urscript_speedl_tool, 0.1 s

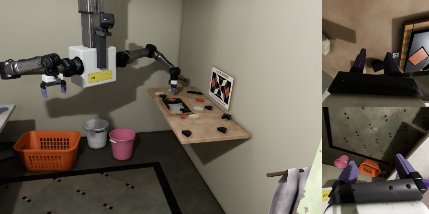R -544 506 1322, 0 100 0, -69 0 -73, 94. L 156 753 2187, 1 100 0, -11 0 -99, 46. Base. Camera 1636, 2 39 92, 100 -6 0

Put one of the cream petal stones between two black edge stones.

speedl(in_tool([0.000, 0.000, 0.000, 0.00, 0.00, 0.00]), a=5) # right
rq_move(0) # right
speedl(in_tool([-0.032, -0.219, 0.004, -0.01, 0.01, 0.49]), a=5) # left
rq_move(131) # left
set_base([0.000, 0.000, 0.00])
